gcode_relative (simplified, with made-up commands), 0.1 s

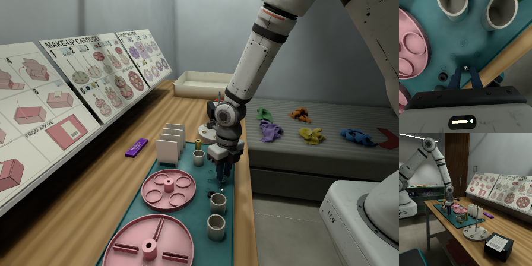R 413 -221 40, 0 0 -100, -77 -64 0, 23. Camera 468 288 483, 5 -87 -50, -100 -7 2

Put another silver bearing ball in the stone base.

G91 G1 X-0.2 Y0.1 Z-4.6
